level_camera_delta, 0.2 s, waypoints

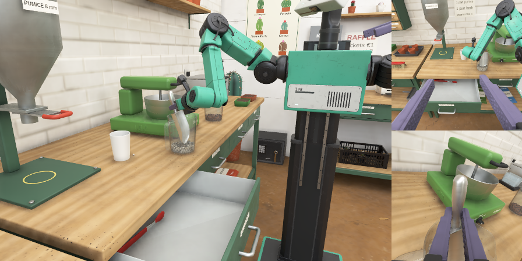R -86 207 1065, -45 30 84, 84 -19 51, 16. L 413 -44 665, -89 35 29, 30 -3 95, 80. Camera 1246, 0 28 96, 100 0 0

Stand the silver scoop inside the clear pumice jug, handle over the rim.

R500511501500500498484 L500500500500500500500
